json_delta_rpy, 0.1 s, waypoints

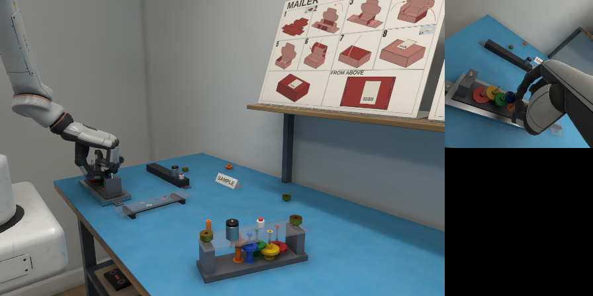R 390 339 53, 9 0 -100, 98 -18 9, 0, tips 23 57 153, 29 76 156, 9 64 89, -14 61 80, -31 59 72. Base. Camera 93 -605 361, 61 76 -23, 78 -62 -1

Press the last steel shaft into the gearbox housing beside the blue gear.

{"arm": {"position": {"x": -0.2, "y": -0.4, "z": -1.2}, "rotation": {"roll": -0.4, "pitch": 0.1, "yaw": 0.0}, "thumb": {"thumb_x": 4.1, "thumb_y": 17.3, "thumb_z": -8.3}, "index": {"index_x": 0.1, "index_y": -16.3, "index_z": -10.1}, "middle": {"middle_x": 0.0, "middle_y": 0.2, "middle_z": 0.3}, "ring": {"ring_x": -0.5, "ring_y": 0.1, "ring_z": 0.4}, "little": {"little_x": 1.0, "little_y": -0.4, "little_z": 0.3}}, "base": {"forward": -0.1, "left": -0.4, "turn_left": 0.0}}
